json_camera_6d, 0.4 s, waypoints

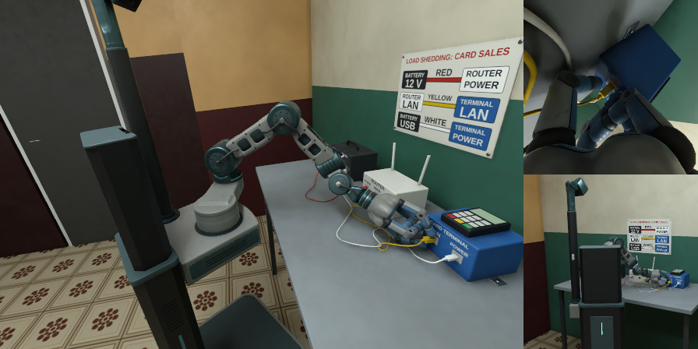R 448 163 634, 74 50 -45, 17 -78 -60, 21, tips 0 -32 157, -22 0 96, 0 8 155, 16 0 128. Base. Camera 497, -10 -92 -39
{"arm": {"position": [0.448, 0.163, 0.634], "rotation": [0.656, -0.362, 0.662, 0.170, -0.784, -0.597], "gripper": 0.021, "thumb": [0.000, -0.032, 0.157], "index": [-0.022, 0.000, 0.096], "middle": [0.000, 0.008, 0.155], "ring": [0.016, 0.000, 0.128]}, "base": [0.000, 0.000, 0.000]}

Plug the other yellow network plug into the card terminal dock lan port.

{"arm": {"position": [0.448, 0.163, 0.634], "rotation": [0.656, -0.361, 0.663, 0.173, -0.783, -0.598], "gripper": 0.023, "thumb": [0.000, -0.028, 0.159], "index": [-0.023, 0.000, 0.097], "middle": [0.000, 0.010, 0.158], "ring": [0.018, 0.000, 0.125]}, "base": [0.000, 0.000, 0.000]}
